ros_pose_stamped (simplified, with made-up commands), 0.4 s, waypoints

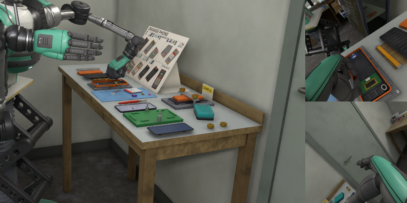R 394 -346 1168, 54 82 -20, 84 -54 9, 96, tips 15 -12 123, 21 106 124, 4 106 125, -13 107 122, -28 104 102. L 376 420 859, 0 23 -97, 90 42 10, 1, tips 17 -34 106, 18 -57 108, 7 -44 69, -10 -41 61, -21 -40 55. Camera 645 -1410 1354, -4 95 -31, 100 7 7
right_pose: {position: {x: 0.3939, y: -0.3461, z: 1.1677}, orientation: {x: -0.664, y: -0.396, z: -0.572, w: 0.273}}
right_gripper: {position: 0.0960}
right_thumb: {thumb_x: 0.0149, thumb_y: -0.0120, thumb_z: 0.1231}
right_index: {index_x: 0.0211, index_y: 0.1056, index_z: 0.1242}
right_middle: {middle_x: 0.0040, middle_y: 0.1063, middle_z: 0.1253}
right_ring: {ring_x: -0.0125, ring_y: 0.1067, ring_z: 0.1216}
right_little: {little_x: -0.0281, little_y: 0.1044, little_z: 0.1022}
left_pose: {position: {x: 0.3757, y: 0.4200, z: 0.8589}, orientation: {x: -0.531, y: -0.839, z: -0.101, w: 0.062}}
left_gripper: {position: 0.0015}
left_thumb: {thumb_x: 0.0173, thumb_y: -0.0340, thumb_z: 0.1062}
left_index: {index_x: 0.0184, index_y: -0.0569, index_z: 0.1079}
left_middle: {middle_x: 0.0067, middle_y: -0.0441, middle_z: 0.0687}
left_ring: {ring_x: -0.0095, ring_y: -0.0409, ring_z: 0.0609}
left_little: {little_x: -0.0215, little_y: -0.0401, little_z: 0.0553}

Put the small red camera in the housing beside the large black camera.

right_pose: {position: {x: 0.3936, y: -0.3460, z: 1.1672}, orientation: {x: -0.664, y: -0.397, z: -0.572, w: 0.273}}
left_pose: {position: {x: 0.3975, y: 0.4726, z: 0.8470}, orientation: {x: -0.489, y: -0.854, z: -0.156, w: 0.083}}
left_gripper: {position: 0.0004}
left_thumb: {thumb_x: 0.0173, thumb_y: -0.0352, thumb_z: 0.1051}
left_index: {index_x: 0.0184, index_y: -0.0543, index_z: 0.1067}
left_middle: {middle_x: 0.0067, middle_y: -0.0442, middle_z: 0.0687}
left_ring: {ring_x: -0.0096, ring_y: -0.0406, ring_z: 0.0610}
left_little: {little_x: -0.0210, little_y: -0.0393, little_z: 0.0560}
